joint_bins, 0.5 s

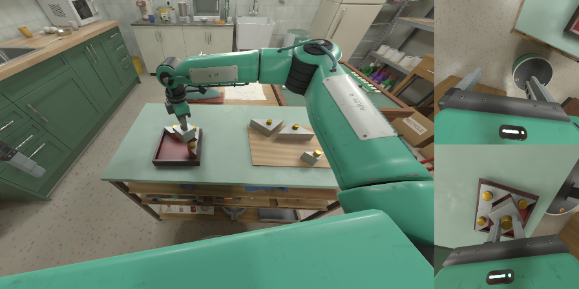R joints 102 9 -101 84 -77 82 -35, 591 57 154, 0 0 -100, -95 -30 0, 25. L joints 103 91 -79 127 -75 109 -140, 369 446 249, 0 0 -100, 0 -100 0, 110. Torso joints 546. Base. Camera 131 -9 553, 64 -10 -76, -15 -99 0

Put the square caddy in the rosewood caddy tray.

126 128 127 128 126 126 128 1 128 128 128 128 128 128 128 255 128 128 128 128
